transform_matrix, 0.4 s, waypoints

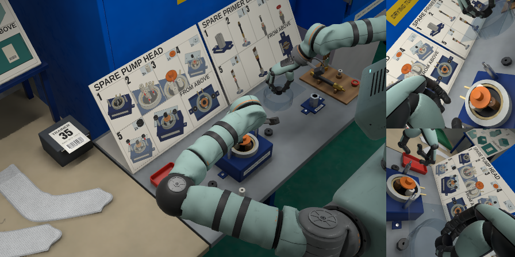R 494 -182 171, 0 1 -100, 77 64 0, 14, tips 13 25 104, 20 51 105, 5 52 105. L 476 35 144, 0 0 -100, -91 42 0, 16, tips 14 -19 91, 14 -59 91, 5 -37 63. Base. Camera -151 780 1160, 51 -48 -71, -70 -71 -3
right matrix: -0.637 0.770 -0.002 0.494 0.770 0.637 0.006 -0.182 0.006 0.002 -1.000 0.171; gripper: 0.014; thumb: 0.013 0.025 0.104; index: 0.020 0.051 0.105; middle: 0.005 0.052 0.105
left matrix: -0.424 -0.906 0.000 0.476 -0.906 0.424 0.003 0.035 -0.003 0.001 -1.000 0.144; gripper: 0.016; thumb: 0.014 -0.019 0.091; index: 0.014 -0.059 0.091; middle: 0.005 -0.037 0.063
base: 0.000 0.000 0.000

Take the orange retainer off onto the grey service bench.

right matrix: -0.637 0.771 -0.003 0.496 0.771 0.637 0.001 -0.199 0.002 -0.002 -1.000 0.163; gripper: 0.000; thumb: 0.015 0.041 0.099; index: 0.019 0.043 0.102; middle: 0.005 0.044 0.102
left matrix: -0.425 -0.905 0.003 0.478 -0.905 0.425 -0.003 -0.007 0.001 -0.004 -1.000 0.138; middle: 0.005 -0.037 0.062
